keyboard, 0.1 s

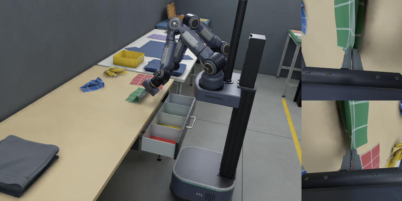R 75 783 1959, -58 78 22, -74 -62 27, 2. L 1 783 1755, -58 79 22, 74 62 -28, 2. Base. Camera 1633, 3 42 91, 100 -8 0

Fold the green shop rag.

R> d3 f3 s2 j1 x2 L> d3 f2 s1 j1 x2
